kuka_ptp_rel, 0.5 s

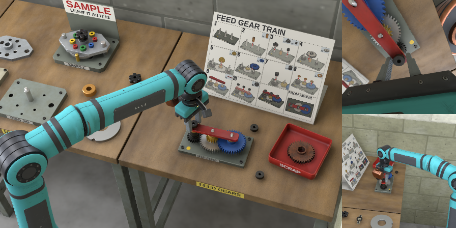R joints 35 1 99 0 80 -102, 557 -345 96, 0 0 -100, -92 38 0, 35. Camera -524 -809 1565, 57 29 -77, 36 -93 -8

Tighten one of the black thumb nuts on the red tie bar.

PTP_REL {A1 0.13, A2 -0.05, A3 0.09, A4 0.29, A5 -0.19, A6 -53.59}
